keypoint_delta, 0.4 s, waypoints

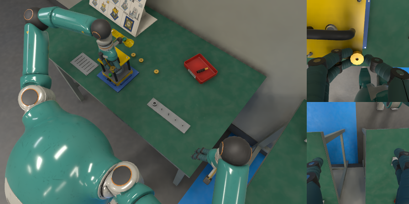R 184 765 138, 0 100 1, -76 -1 65, 126, tips 0 -75 146, 12 74 147, -12 74 147. L -204 816 595, -1 100 0, 74 1 -67, 20, tips 0 19 145, 12 -18 146, -12 -18 146. Base. Camera 968, -2 89 46, 100 2 0

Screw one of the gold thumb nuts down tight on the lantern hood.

R500500500i500500500 L500500502516500532487500464t500499500i500498500m500501500 B500500500
